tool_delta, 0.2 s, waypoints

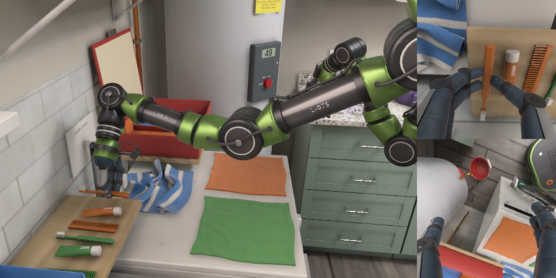R 388 435 1248, -16 98 13, 31 18 -93, 126, tips 0 -75 146, 12 74 147, -12 74 147. L -252 529 813, -3 100 0, -18 0 -98, 9, tips 0 14 145, 12 -12 146, -12 -12 147. Base. Camera 628, 0 42 91, 100 -1 0

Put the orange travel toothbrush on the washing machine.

R500500500i500500500m500500500 L508499493501498501491t500491496i500507497m500509497 B500500500
